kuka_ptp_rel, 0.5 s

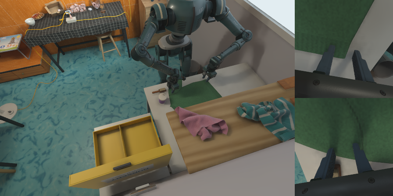R joints 84 40 -123 106 73 -56 -28, 389 -191 781, 0 0 -100, 99 16 0, 35. L joints 58 39 -90 108 59 -79 -8, 370 136 785, 0 0 -100, -99 -16 0, 36. Torso joints 424. Base. Camera 942 -533 1730, -49 12 -86, 28 96 -3

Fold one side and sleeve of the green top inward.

R: PTP_REL {A1 -0.87, A2 -0.52, A3 -0.12, A4 -1.04, A5 -0.39, A6 0.64, A7 -0.08}
L: PTP_REL {A1 -0.68, A2 -0.43, A3 -0.31, A4 -1.05, A5 -0.66, A6 0.78, A7 -0.24}
